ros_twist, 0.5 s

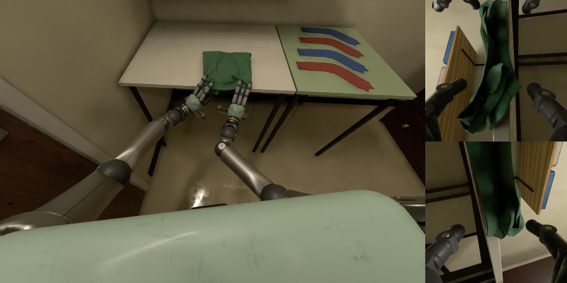R 697 -221 740, 88 -42 23, -24 4 97, 76, tips 0 -49 145, 23 102 130, 0 45 147, -23 99 132. L 725 -68 742, 51 -84 16, 24 -3 -97, 75, tips 0 49 145, 23 -103 129, 0 -44 147, -23 -102 129. Base. Head -6 59. Camera 122 -7 1259, 51 -6 -86, -11 -99 0

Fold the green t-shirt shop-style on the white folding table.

right_twist: {linear: {x: -0.001, y: -0.001, z: 0.012}, angular: {x: 0.00, y: 0.00, z: 0.00}}
right_gripper: {position: 0.064}
right_thumb: {thumb_x: 0.000, thumb_y: 0.006, thumb_z: 0.000}
right_index: {index_x: 0.000, index_y: 0.000, index_z: 0.000}
right_middle: {middle_x: 0.000, middle_y: -0.014, middle_z: 0.000}
right_ring: {ring_x: 0.000, ring_y: 0.000, ring_z: 0.000}
left_twist: {linear: {x: 0.001, y: -0.001, z: 0.012}, angular: {x: -0.01, y: 0.00, z: 0.01}}
left_gripper: {position: 0.062}
left_thumb: {thumb_x: 0.000, thumb_y: -0.006, thumb_z: 0.000}
left_index: {index_x: 0.000, index_y: 0.000, index_z: 0.000}
left_middle: {middle_x: 0.000, middle_y: 0.014, middle_z: 0.000}
left_ring: {ring_x: 0.000, ring_y: 0.000, ring_z: 0.000}
cmd_vel: {linear: {x: 0.000, y: 0.000}, angular: {z: 0.000}}
head: {pan: 0.00, tilt: 0.00}
